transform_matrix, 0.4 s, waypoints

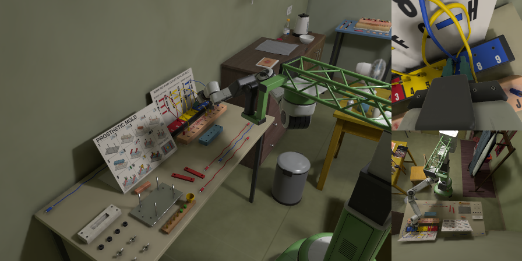R 1082 -53 64, 65 4 -76, 7 -100 1, 19. Base. Camera -275 1103 1086, 63 -53 -57, -65 -76 -1
matrix: 0.760 0.068 0.647 1.082 0.057 -0.998 0.038 -0.053 0.648 0.008 -0.762 0.064; gripper: 0.019
base: 0.000 0.000 0.000

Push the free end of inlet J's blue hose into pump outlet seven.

matrix: 0.759 0.068 0.647 1.095 0.057 -0.998 0.038 -0.051 0.648 0.008 -0.761 0.085
